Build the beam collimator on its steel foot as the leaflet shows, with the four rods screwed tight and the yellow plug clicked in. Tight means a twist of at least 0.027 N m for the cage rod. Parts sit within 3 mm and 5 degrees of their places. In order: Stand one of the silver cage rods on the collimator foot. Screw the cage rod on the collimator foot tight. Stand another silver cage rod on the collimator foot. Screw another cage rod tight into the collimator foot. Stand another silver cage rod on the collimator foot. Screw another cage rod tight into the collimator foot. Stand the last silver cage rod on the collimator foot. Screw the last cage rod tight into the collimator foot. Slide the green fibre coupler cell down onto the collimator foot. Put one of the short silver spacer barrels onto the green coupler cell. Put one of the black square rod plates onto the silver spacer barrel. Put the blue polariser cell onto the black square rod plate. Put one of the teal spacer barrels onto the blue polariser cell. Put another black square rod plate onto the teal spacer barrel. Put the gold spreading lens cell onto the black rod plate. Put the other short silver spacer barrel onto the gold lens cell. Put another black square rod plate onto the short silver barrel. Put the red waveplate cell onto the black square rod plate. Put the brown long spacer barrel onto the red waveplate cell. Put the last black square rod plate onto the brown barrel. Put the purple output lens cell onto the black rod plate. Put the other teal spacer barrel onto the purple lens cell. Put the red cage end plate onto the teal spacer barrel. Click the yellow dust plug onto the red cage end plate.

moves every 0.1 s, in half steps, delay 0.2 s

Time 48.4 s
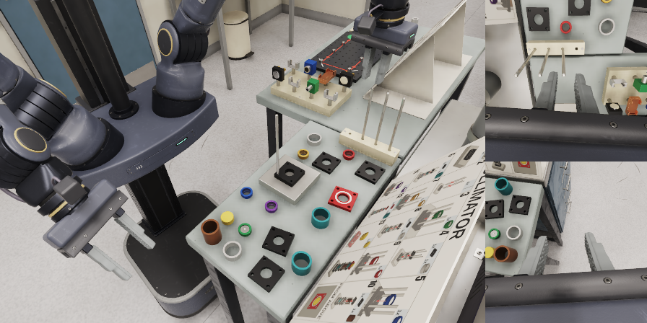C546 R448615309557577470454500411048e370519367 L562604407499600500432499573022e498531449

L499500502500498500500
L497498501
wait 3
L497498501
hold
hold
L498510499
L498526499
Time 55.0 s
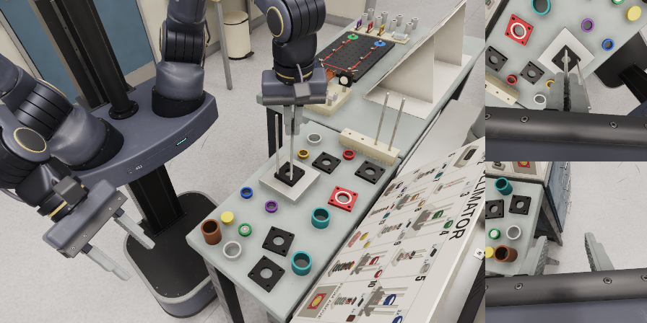C546 R448615309557577470454500411048e370519367 L515609373500600500400500507005e478523437

hold
hold
hold
L499500502
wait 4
L499500502
L499502502
L499504502
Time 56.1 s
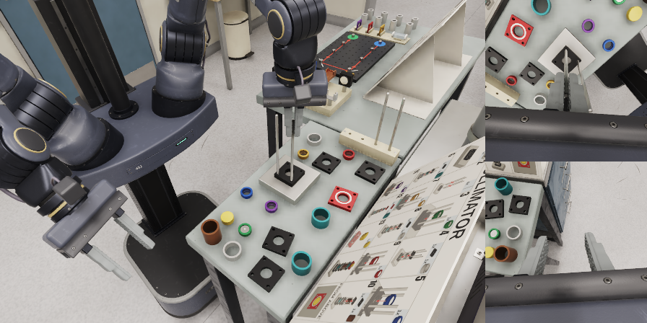C546 R448615309557577470454500411048e370519367 L515610373500600500400500507005e478524437

L499504502
L499504502
L500498500
hold
hold
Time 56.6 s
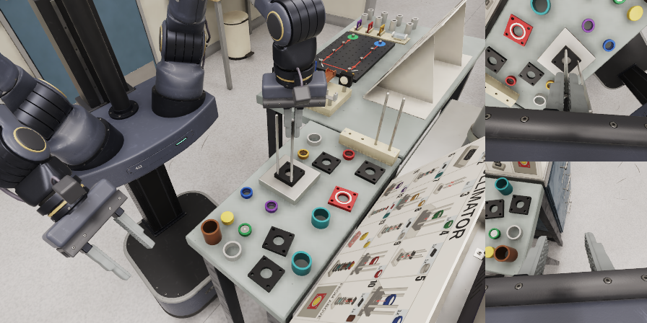C546 R448615309557576470454500411048e370519366 L515610373500600500400500507005e479524437

hold
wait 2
L500498500500546500500
L500498500500592500500
L501498498500612500500
L501498498500612500500
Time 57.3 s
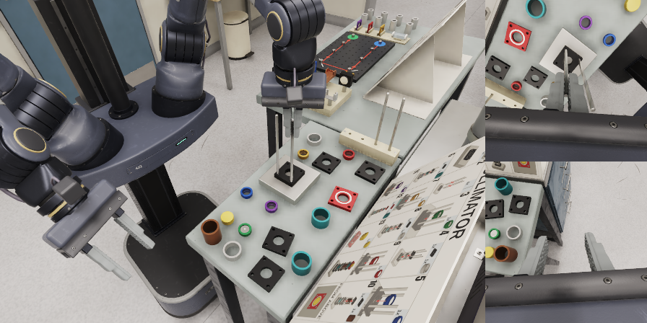C546 R448615309557577470454500411048e370519366 L515610373500600500404500530005e479524437

L501498498498616499500
L500498500498614499500
L501498498500614500500
L501498498500614500500
L501498498498612499500
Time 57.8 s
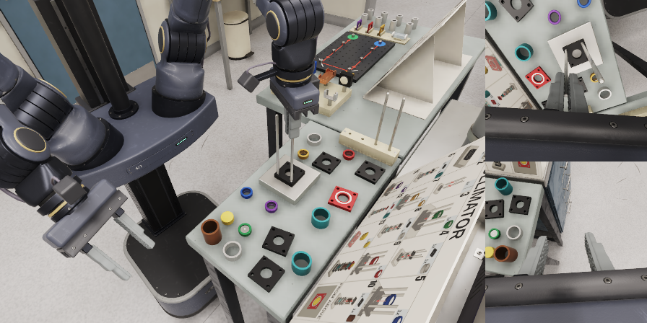C546 R448615309557577470454500411048e370519366 L515610373500600500467500594005e484525441

L501498498498614499500
L501498498500614500500
L502498496500614500500
L499498497498614499500
L499498497498612499500
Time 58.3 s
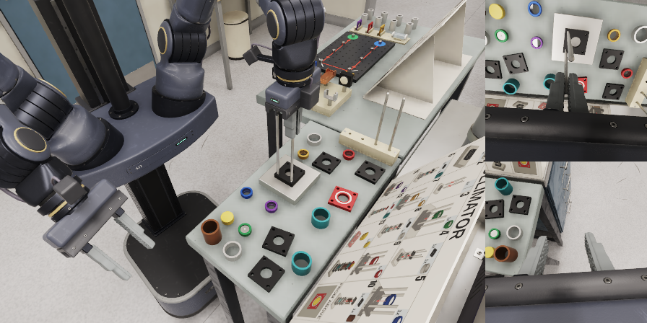C546 R448615309557577470454500411048e370519366 L515610374500600500573500568005e489527443

L499498497500616500500
L500498496500614500500
L500498496500616500500e527516509
L499498497498616499500
L499498497497616501500
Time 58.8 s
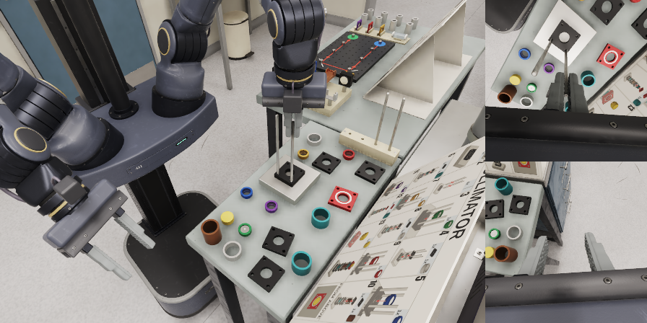C546 R448615309557577470454500411048e370519366 L515610374500600500598500482005e494529445

L497498497500614500500
L498498495500614500500
L499498497497614501500
L499498497497614501500
L497498497498612499514
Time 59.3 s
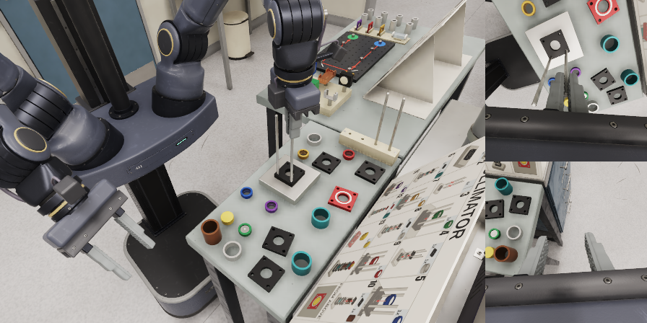C546 R448615309557577470454500411048e370519366 L515610374500600501523501403005e500533448

L497498497500600500507
L497498497499586502500
L497498497499552502500
L498498499500520500500
L499498502
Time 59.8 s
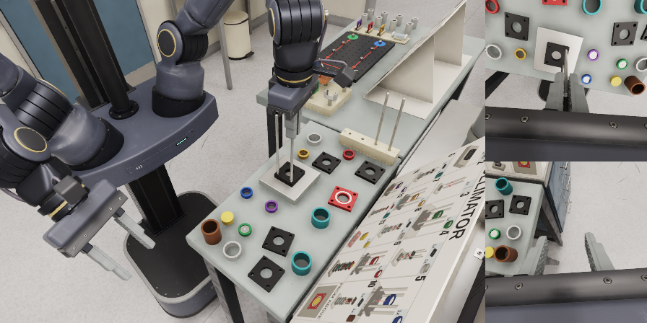C546 R448615309557577470454500411048e370519366 L515610373500600500440500420012e504536449

hold
hold
hold
L498498504498454499500
L498498504498406499500
L497498503500388500500
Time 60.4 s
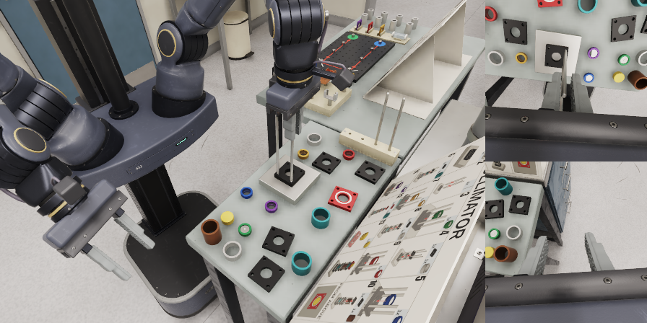C546 R448615309557577470454500411048e370519367 L515610373500600500439500421012e505537449

L497498503500388500500
L498498504500386500500
L498498504500388500500e487492495
L498498504500388500500
L499498502500388500500
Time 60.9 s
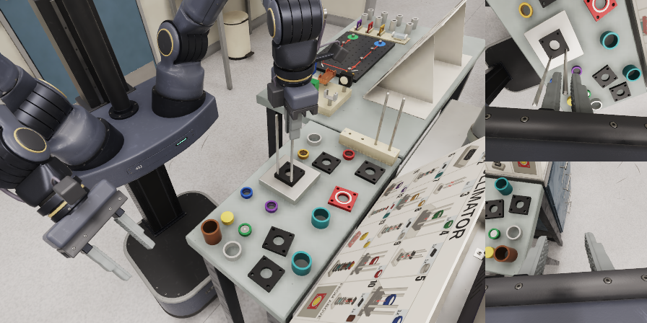C546 R448615309557577470454500411048e370519367 L515610374500600500537500407012e500532448

L497498501500388500500
L499500502500388500500
L499500502500388500500
L499498502500388500500
L499498502500386500500
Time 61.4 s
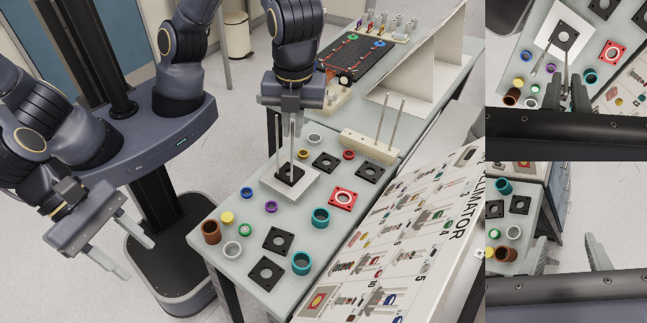C546 R448615309557577470454500411048e370519367 L515610374500600500599500485012e495529446

L497498501500388500500
L497498501500386500500
L499498502500388500500
L499498502500388500500
L499498502500390500500
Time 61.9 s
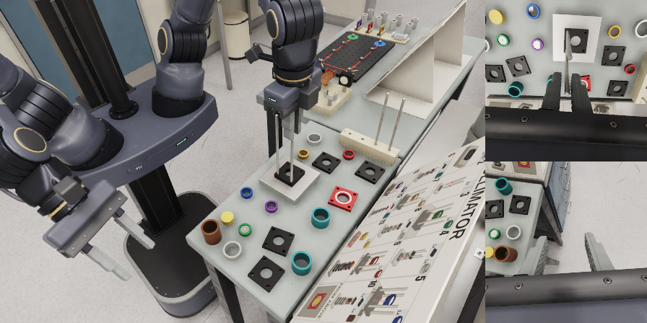C546 R448615309557577470454500411048e370519367 L515610373500600500561500579012e490527444

L499500502500388500500
L499500502500386500500
L498498504500386500500
L498498504500388500500e487496490
L499498502500388500500
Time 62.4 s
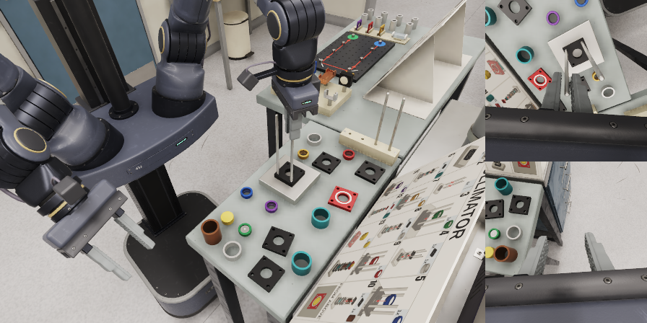C546 R448615309557577470454500411048e370519367 L515610373500600500463500593012e484525441

L499500502500392500495
L497498501501402498500
L499498502501418498500
L499498502500450500500
L499500502500484500500
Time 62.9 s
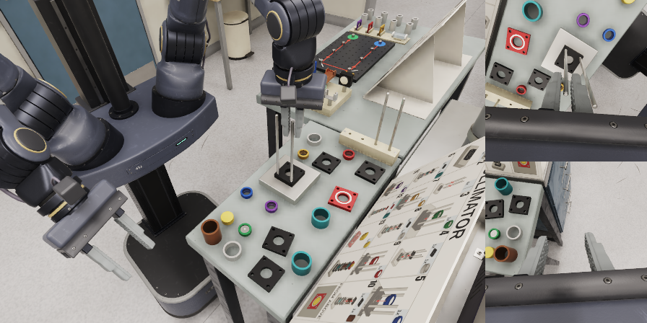C546 R448615309557577470454500411048e370519367 L515610374500600500402500521012e480524438

L499500502500496500497
hold
hold
hold
L498500504500548500500
L498500504500594500500
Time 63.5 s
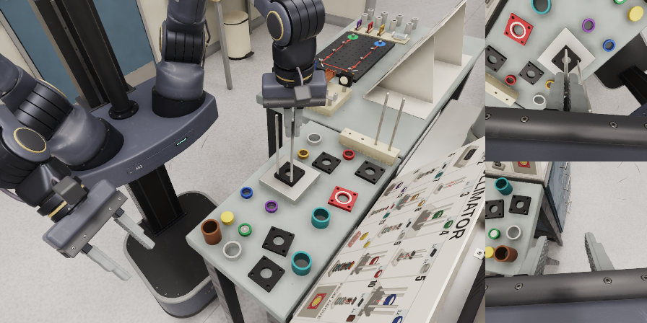C546 R448615309557577470454500411048e370519367 L515610373500600500400500506005e478523437

L499500502500612500500
L499500502500614500500
L499500502499610502500
L499500502499612502500
L499500502500614500500
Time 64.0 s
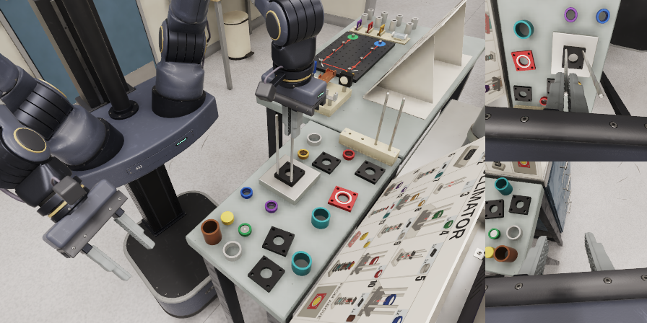C546 R448615309557577470454500411048e370519367 L515610373500600500425500566005e482524440

L499500502500612500500
L499500502499612502500
L499500502500610500500
L500500500500614500500
L500500500500614500500
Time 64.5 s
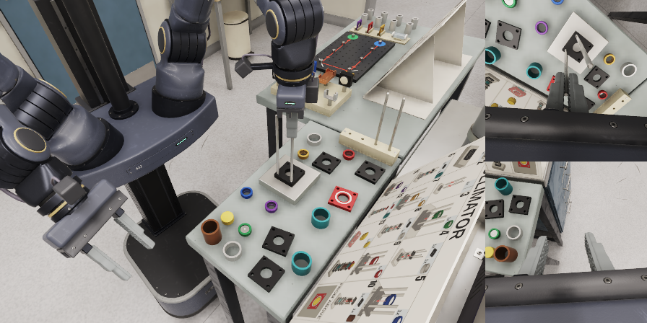C546 R448615309557577470454500411048e370519366 L515610374500600500519500598005e487526443

L500500500500614500500
L500500500500614500500e527514509
L498500499500616500500
L498500499500614500500
L498500499500612500500
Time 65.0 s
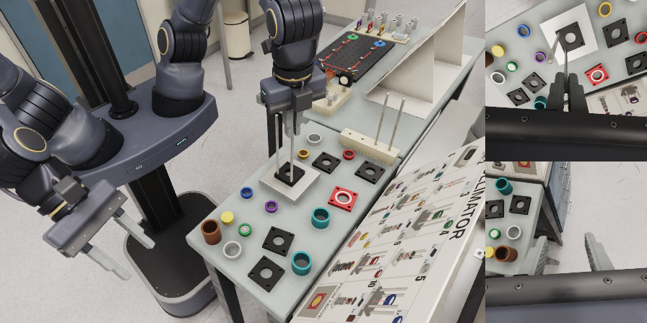C546 R448615309557577470454500411048e370519366 L515610374500600500597500523005e493528445

L498500499500614500500
L498500499500614500500
L498500499500614500500
L497500501500614500500
L497500501500610500500
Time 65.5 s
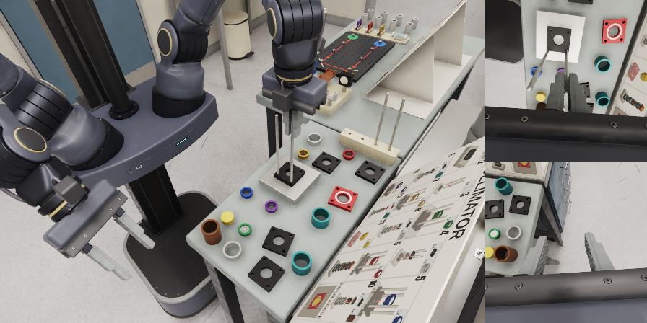C546 R448615309557577470454500411048e370519366 L515610374500600500569500427005e498531448

L497500501500614500500
L497498501500610500514
L497498501500598500507
L497498501500582500500
L497498501500548500500
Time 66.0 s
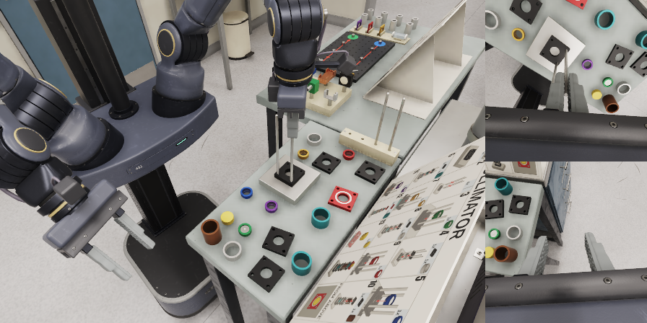C546 R448615309557577470454500411048e370519367 L515610374500600500471500404005e503535449

L497500501499518502500
L499500502
hold
hold
hold
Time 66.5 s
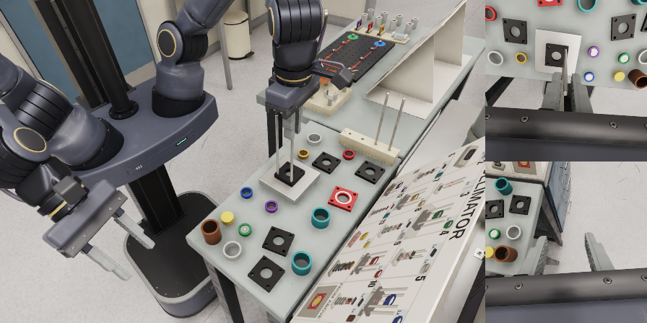C546 R448615309557577470454500411048e370519367 L515610373500600500436500423012e505536450

L497498501501452498500e497498497
L497498501501406498500
L497498501500390500500
L499498502500386500500
L499498502500388500500
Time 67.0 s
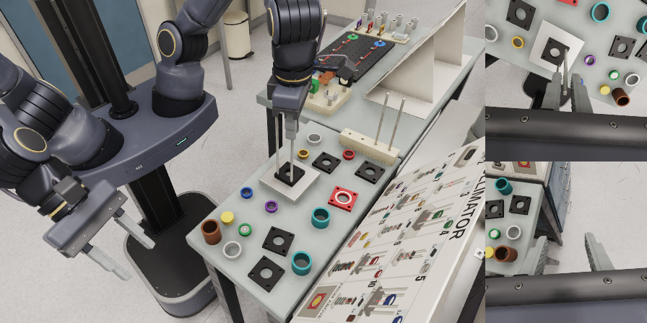C546 R448615309557577470454500411048e370519367 L515610373500600500475500403012e504535449

L499498502500386500500
L499500502500388500500
L499498502500386500500
L498498504500388500500
L499498502500388500500
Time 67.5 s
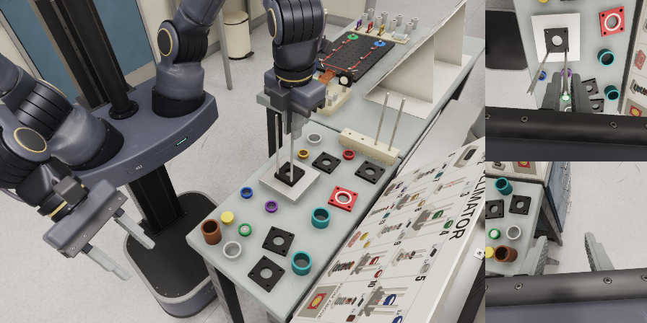C546 R448615309557577470454500411048e370519367 L515610373500600500572500430012e498531447

L497500501500388500500
L497498501500386500500
L499498502500388500500
L499498502500386500500
L499498502500386500500
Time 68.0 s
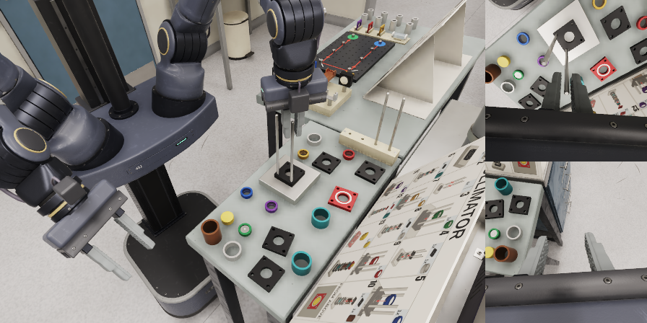C546 R448615309557577470454500411048e370519367 L515610373500600500596500527012e493528445

L498498504500388500500
L499498502500390500500e489496491
L499500502500388500500
L499500502500386500500
L497498501500386500500
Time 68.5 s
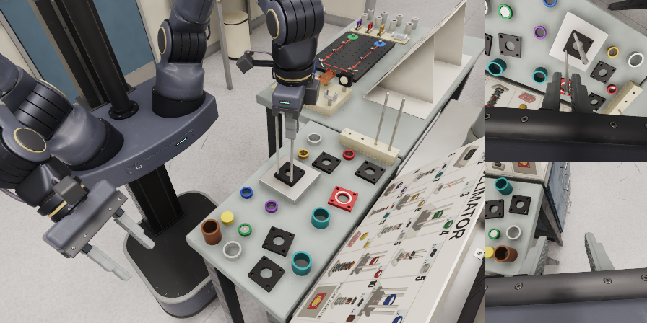C546 R448615309557577470454500411048e370519367 L515610374500600500526500597012e488526443

L499498502500386500500
L499498502500388500500
L498498504500386500500
L497498501500390500495
L499500502500400500500
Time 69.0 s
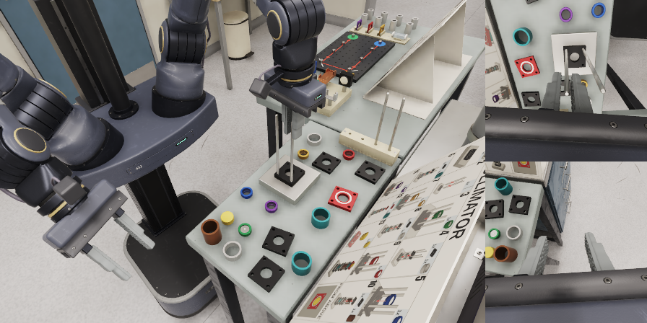C546 R448615309557577470454500411048e370519367 L515610373500600500429500570012e483524440

L499500502500418500500
L499500502500450500500
L499498502501482498497
hold
hold
